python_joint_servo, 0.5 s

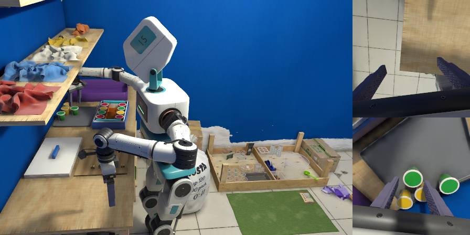R joints 88 72 -87 50 -97 82 -147, 463 -699 96, 10 -15 -98, 81 58 0, 62. L joints 132 72 -124 117 -77 90 -139, 380 350 162, 0 0 -100, 0 -100 0, 128. Torso joints 388. Base. Camera 462 1201 956, -35 -81 -47, -93 37 5
right.servo_j([1.536, 1.256, -1.522, 0.871, -1.688, 1.423, -2.567])
right.gripper.move(0.062)
left.servo_j([2.296, 1.262, -2.172, 2.041, -1.345, 1.566, -2.426])
left.gripper.move(0.128)
torso.move(0.388)
base.move(0.000, 0.000, 0.000)

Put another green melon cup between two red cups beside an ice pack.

right.servo_j([1.515, 1.229, -1.550, 0.829, -1.675, 1.358, -2.576])
left.servo_j([2.295, 1.261, -2.172, 2.040, -1.345, 1.565, -2.426])
